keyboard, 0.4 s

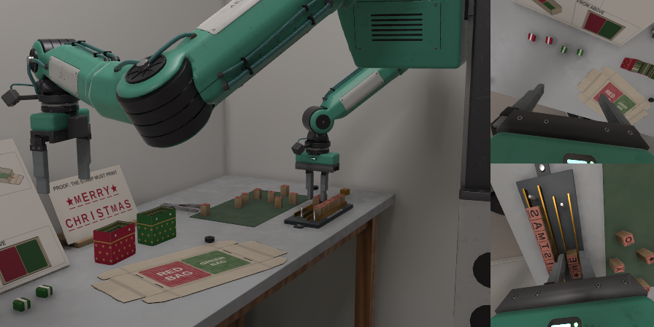R 193 440 1805, 0 100 0, -87 0 50, 28. L -320 252 1169, 0 100 0, 35 0 94, 110. Base. Camera 486, 0 19 98, 100 1 0

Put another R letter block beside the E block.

R> a26 r20 w24 e12 z3
